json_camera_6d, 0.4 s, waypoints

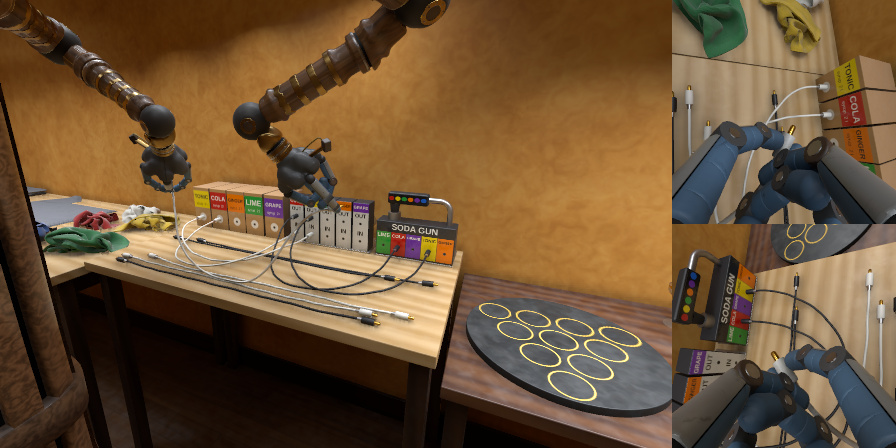R -7 -45 869, 64 65 41, -70 72 -5, 0, tips 0 21 146, 14 0 177, 0 -25 104, -15 0 178. L -537 -116 1095, -28 52 80, -28 -85 45, 0, tips 0 -21 146, 12 -1 174, 0 25 104, -16 2 178. Base. Camera 429, 1 -96 -29
{"right": {"position": [-0.007, -0.045, 0.869], "rotation": [0.323, 0.254, -0.912, -0.695, 0.717, -0.046], "gripper": 0.000, "thumb": [0.000, 0.021, 0.146], "index": [0.014, 0.000, 0.177], "middle": [0.000, -0.025, 0.104], "ring": [-0.015, 0.000, 0.178]}, "left": {"position": [-0.537, -0.116, 1.095], "rotation": [-0.919, 0.093, -0.384, -0.276, -0.847, 0.455], "gripper": 0.000, "thumb": [0.000, -0.021, 0.146], "index": [0.012, -0.001, 0.174], "middle": [0.000, 0.025, 0.104], "ring": [-0.016, 0.002, 0.178]}, "base": [0.000, 0.000, 0.000]}

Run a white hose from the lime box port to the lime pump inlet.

{"right": {"position": [-0.052, -0.065, 0.939], "rotation": [0.677, 0.203, -0.707, -0.552, 0.776, -0.305], "gripper": 0.000, "thumb": [0.000, 0.027, 0.137], "index": [-0.002, 0.001, 0.167], "middle": [0.000, -0.025, 0.112], "ring": [0.002, 0.000, 0.168]}, "left": {"position": [-0.462, -0.119, 1.113], "rotation": [-1.000, -0.012, 0.006, 0.013, -0.851, 0.525], "gripper": 0.000, "thumb": [0.000, -0.027, 0.139], "index": [-0.004, -0.001, 0.164], "middle": [0.000, 0.025, 0.111], "ring": [0.002, 0.001, 0.167]}, "base": [0.000, 0.000, 0.000]}
